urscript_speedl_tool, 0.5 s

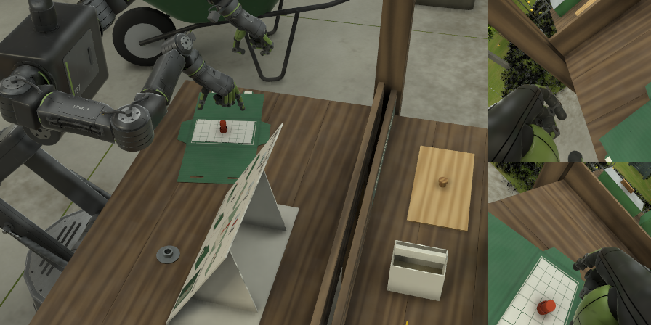R -109 1158 1584, -1 100 -1, 100 1 -9, 72, tips 14 -13 123, 15 106 123, 6 44 75, -10 40 67, -21 39 61. L -18 1105 1757, 0 100 0, -98 0 20, 27, tips 17 -18 107, 16 -76 108, 6 -44 74, -10 -40 66, -22 -39 59. Base. Camera 1248, -3 65 76, 100 4 0

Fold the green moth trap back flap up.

speedl(in_tool([0.006, -0.029, 0.006, -0.04, 0.01, 0.00]), a=5) # right
rq_move(129) # right
set_thumb([0.002, 0.034, 0.003]) # right
set_index([-0.001, -0.036, -0.004]) # right
set_middle([0.000, 0.000, 0.000]) # right
set_ring([0.000, 0.000, 0.000]) # right
set_little([-0.001, -0.001, -0.002]) # right
speedl(in_tool([0.029, -0.005, 0.021, 0.00, 0.05, -0.03]), a=5) # left
rq_move(183) # left
set_thumb([0.000, 0.000, 0.000]) # left
set_index([0.000, 0.000, 0.000]) # left
set_middle([0.000, 0.000, 0.000]) # left
set_ring([0.000, 0.000, 0.000]) # left
set_little([0.000, 0.000, 0.000]) # left
set_base([0.000, 0.000, 0.000])
